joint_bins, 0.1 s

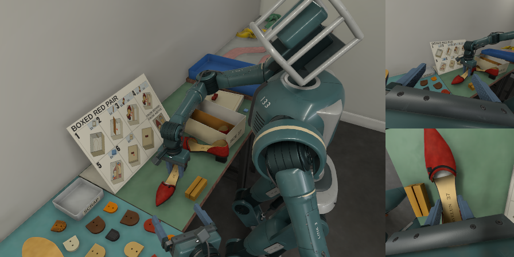R joints 75 2 -91 82 -104 86 4, 416 71 60, 0 0 -100, 97 -23 0, 37. L joints -29 30 60 120 126 -78 107, 305 381 264, 68 -73 -7, -72 -64 -24, 110. Torso joints 379. Base. Camera 140 797 924, 20 -74 -64, -97 -24 -3

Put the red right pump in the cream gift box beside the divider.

135 130 132 132 134 134 118 75 128 128 128 128 128 128 128 255 128 128 128 128
